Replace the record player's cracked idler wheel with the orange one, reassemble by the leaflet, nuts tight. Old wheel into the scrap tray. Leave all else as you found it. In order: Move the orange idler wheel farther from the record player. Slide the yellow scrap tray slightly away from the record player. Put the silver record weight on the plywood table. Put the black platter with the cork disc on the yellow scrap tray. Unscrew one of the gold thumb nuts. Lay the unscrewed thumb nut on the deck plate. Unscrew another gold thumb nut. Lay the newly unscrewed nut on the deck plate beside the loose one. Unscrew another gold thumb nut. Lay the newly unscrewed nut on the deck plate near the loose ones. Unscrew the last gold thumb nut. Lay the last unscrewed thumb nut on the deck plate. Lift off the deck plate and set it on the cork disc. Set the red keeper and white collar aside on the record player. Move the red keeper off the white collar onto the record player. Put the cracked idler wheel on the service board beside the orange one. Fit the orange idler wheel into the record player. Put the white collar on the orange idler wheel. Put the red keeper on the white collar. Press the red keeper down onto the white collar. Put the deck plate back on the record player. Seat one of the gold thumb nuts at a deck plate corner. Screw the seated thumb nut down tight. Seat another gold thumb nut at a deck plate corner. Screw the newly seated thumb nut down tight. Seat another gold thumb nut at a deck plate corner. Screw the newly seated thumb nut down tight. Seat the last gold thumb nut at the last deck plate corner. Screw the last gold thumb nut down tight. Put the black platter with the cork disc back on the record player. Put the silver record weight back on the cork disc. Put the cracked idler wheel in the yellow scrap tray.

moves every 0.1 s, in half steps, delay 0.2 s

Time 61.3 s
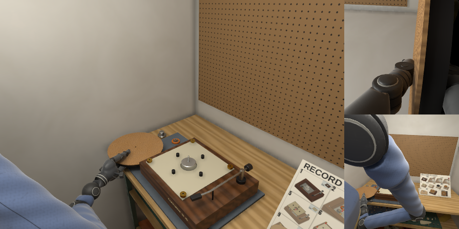C528 R433680492544489589505599510012t500510681i515545692m485545692e454652334

R498514503495500504500t500562444
R497514501t500562446
R497512501497500501500t500564443m500425476
Rt500565445
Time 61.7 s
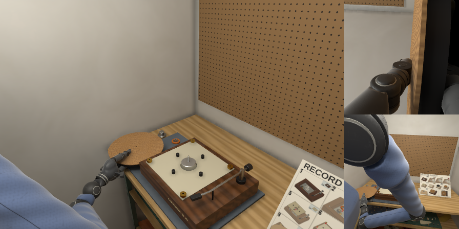C528 R433681493545492589503600507012t500507683i515541692m485541692e454652335

Rt500566443
Rt500560453i500441485m500440484
Rt500519491i500501500m500500501
Rt500478505i500499500m500499500
Ri500499500m500498500
Rt500477504
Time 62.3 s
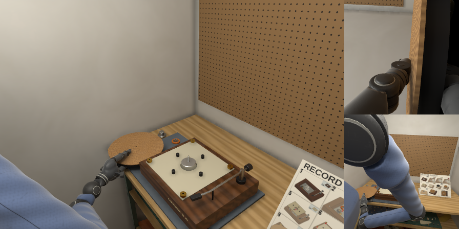C528 R434681494545492589503600507015t500505683i515542692m485543692e454652335

Rt500473502
Rt500468501m500501500
Rt500464500
Rt500461496
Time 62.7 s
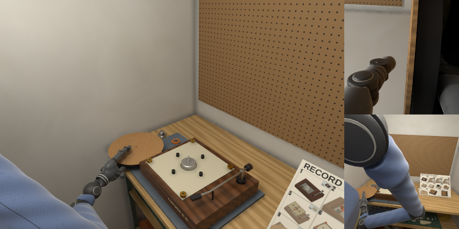C528 R434683494545493589503600507043t500474689i515540692m485539692e454653335

Rt500463493
Rt500466490
Rt500476492
Rt500486494
